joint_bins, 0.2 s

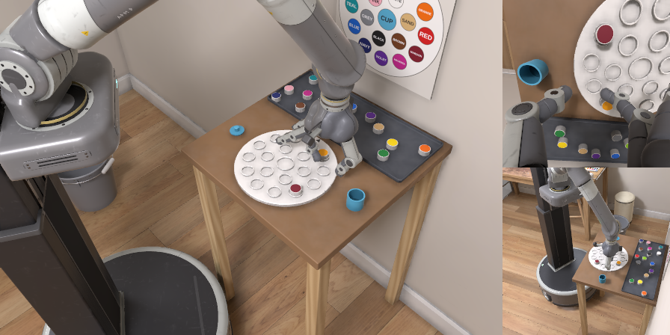R joints 23 52 25 101 -44 41 -114, 603 -33 866, -1 2 -100, -56 83 2, 46, tips 0 -35 176, 30 124 157, 0 34 178, -30 124 157. Torso joints 853. Base. Camera 312 -786 1687, 10 69 -72, 98 -21 -7

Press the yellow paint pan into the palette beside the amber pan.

119 142 130 96 127 148 118 76 128 128 128 128 128 128 128 128 128 128 128 128 128 128 128 128
